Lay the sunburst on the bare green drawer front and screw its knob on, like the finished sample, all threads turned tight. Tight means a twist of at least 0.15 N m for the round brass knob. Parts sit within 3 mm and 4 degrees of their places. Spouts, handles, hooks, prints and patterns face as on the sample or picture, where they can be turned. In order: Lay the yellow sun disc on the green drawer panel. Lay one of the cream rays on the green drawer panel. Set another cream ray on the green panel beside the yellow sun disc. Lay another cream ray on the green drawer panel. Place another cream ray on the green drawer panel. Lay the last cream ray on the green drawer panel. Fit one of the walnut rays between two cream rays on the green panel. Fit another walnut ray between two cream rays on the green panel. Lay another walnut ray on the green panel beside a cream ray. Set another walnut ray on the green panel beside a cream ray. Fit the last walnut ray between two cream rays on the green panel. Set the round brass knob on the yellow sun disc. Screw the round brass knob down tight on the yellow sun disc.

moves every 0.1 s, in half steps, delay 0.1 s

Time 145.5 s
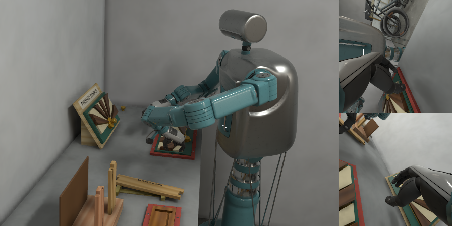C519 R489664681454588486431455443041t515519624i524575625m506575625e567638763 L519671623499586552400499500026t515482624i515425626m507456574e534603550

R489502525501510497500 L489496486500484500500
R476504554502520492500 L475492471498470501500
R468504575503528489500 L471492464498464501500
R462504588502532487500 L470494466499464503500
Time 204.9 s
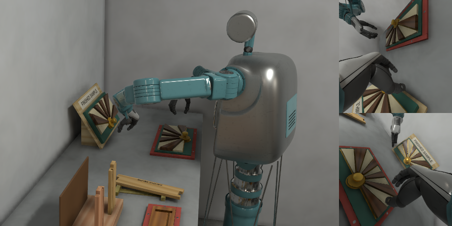C519 R527657708500600500404500471044t515518624i524576625m506576625e607626757 L462664652459588526434492425026t515482624i515425626m507456574e489591564

R500502500
hold
hold
hold
hold
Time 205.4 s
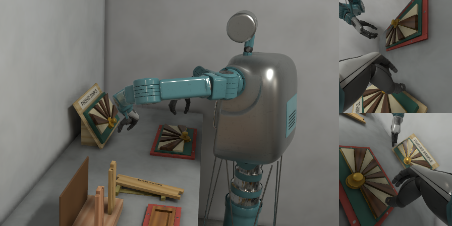C519 R527657708500600500404500471044t515518624i524576625m506576625e607626757 L462664652459588526434492425026t515482624i515425626m507456574e489591564

hold
hold
hold
hold
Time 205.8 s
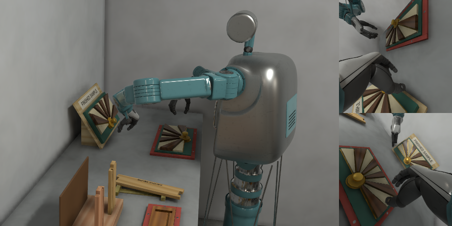C519 R527657708500600500404500471044t515518624i524576625m506576625e607626757 L462664652459588526434492425026t515482624i515425626m507456574e489591564

done
